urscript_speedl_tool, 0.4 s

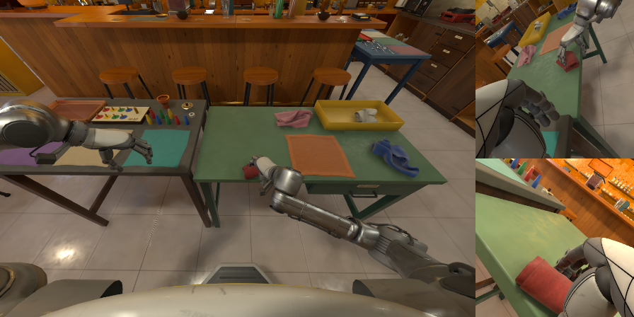R 86 600 411, -10 96 25, -39 -27 88, 86, tips 10 0 134, 25 102 135, 7 102 135, -12 103 131. L -341 411 320, 0 100 0, -86 0 -50, 71, tips 12 -8 134, 25 -94 136, 6 -95 135, -12 -95 131. Base. Head 0 50. Camera 1414, 0 77 64, 100 0 0

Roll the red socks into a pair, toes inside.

speedl(in_tool([0.009, -0.023, 0.014, -0.39, -0.05, 0.14]), a=5) # right
rq_move(50) # right
set_thumb([0.000, 0.000, 0.000]) # right
set_index([0.000, 0.000, 0.000]) # right
set_middle([-0.002, -0.002, -0.001]) # right
set_ring([0.000, 0.000, 0.000]) # right
speedl(in_tool([0.000, 0.000, 0.000, 0.00, 0.00, 0.00]), a=5) # left
rq_move(81) # left
set_thumb([0.000, 0.000, 0.000]) # left
set_index([0.000, 0.000, 0.000]) # left
set_middle([0.000, 0.000, 0.000]) # left
set_ring([0.000, 0.000, 0.000]) # left
set_base([0.000, 0.000, 0.000])
set_head([0.00, 0.00])
